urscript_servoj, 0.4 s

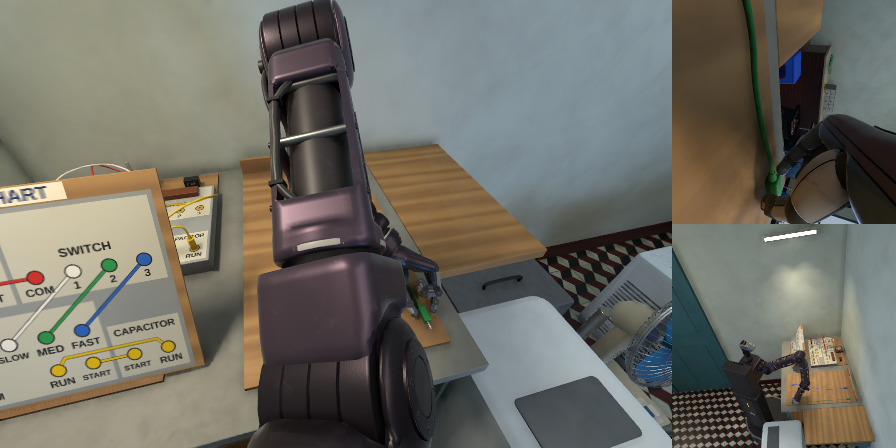R joints -29 126 -71 120 -49 49 -74, -33 -403 20, -29 69 -66, -92 -38 0, 11, tips 12 23 104, 13 56 105, 5 37 62, -8 34 55, -18 33 50. Torso joints 576. Base. Head -80 42. Camera 64 -86 484, 13 -73 -67, -98 -17 0
servoj([-0.4992, 2.1969, -1.2442, 2.0906, -0.8629, 0.8493, -1.2843])
rq_move(220)
set_thumb([0.012, 0.023, 0.104])
set_index([0.013, 0.056, 0.105])
set_middle([0.005, 0.037, 0.062])
set_ring([-0.008, 0.034, 0.055])
set_little([-0.018, 0.033, 0.050])
set_torso([0.576])
set_base([0.000, 0.000, 0.0000])
set_head([-1.3961, 0.7337])

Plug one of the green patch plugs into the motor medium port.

rq_move(245)
set_thumb([0.012, 0.028, 0.104])
set_index([0.013, 0.049, 0.105])
set_middle([0.005, 0.037, 0.063])
set_little([-0.017, 0.032, 0.050])
set_base([0.000, 0.000, 0.0002])
